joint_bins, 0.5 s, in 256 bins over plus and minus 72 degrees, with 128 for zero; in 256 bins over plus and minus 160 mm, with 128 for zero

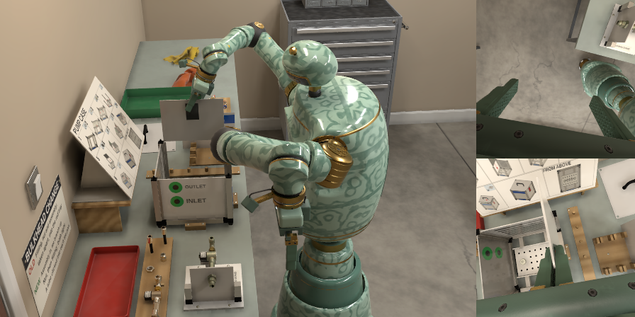R joints 140 57 -110 125 -117 95 39, 467 -244 330, 47 -1 -88, -2 -100 0, 3. L joints 121 11 63 99 13 134 10, 228 579 386, 0 0 -100, 0 -100 0, 110. Torso joints 314. Base. Camera 361 1513 1187, -3 -85 -52, -100 5 -3

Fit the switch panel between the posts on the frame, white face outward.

126 129 127 130 126 126 130 0 128 128 128 128 128 128 128 255 128 128 128 128
